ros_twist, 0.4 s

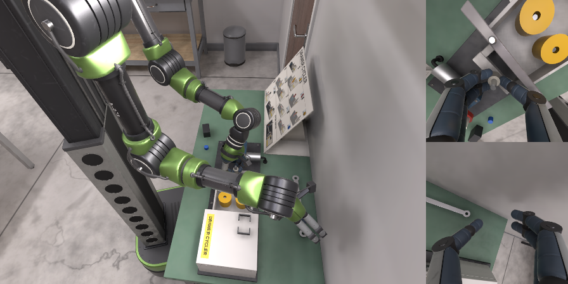R 482 -456 195, 54 -32 -78, 12 -88 45, 48, tips 0 -33 145, 12 32 147, -12 32 147. L 342 -151 81, 5 0 -100, -90 -42 -4, 9, tips 0 11 145, 12 -16 146, -12 -14 146. Base. Camera 224 -687 901, 6 64 -76, 98 -18 -8

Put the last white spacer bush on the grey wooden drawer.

right_twist: {linear: {x: 0.000, y: 0.000, z: 0.000}, angular: {x: 0.00, y: 0.00, z: 0.00}}
right_gripper: {position: 0.049}
right_thumb: {thumb_x: 0.000, thumb_y: 0.000, thumb_z: 0.000}
right_index: {index_x: 0.000, index_y: 0.000, index_z: 0.000}
right_middle: {middle_x: 0.000, middle_y: 0.000, middle_z: 0.000}
left_twist: {linear: {x: 0.000, y: -0.002, z: -0.007}, angular: {x: 0.00, y: 0.00, z: 0.00}}
left_gripper: {position: 0.000}
left_thumb: {thumb_x: 0.000, thumb_y: 0.000, thumb_z: 0.000}
left_index: {index_x: 0.000, index_y: 0.000, index_z: 0.000}
left_middle: {middle_x: 0.000, middle_y: 0.000, middle_z: 0.000}
cmd_vel: {linear: {x: 0.000, y: 0.000}, angular: {z: 0.000}}
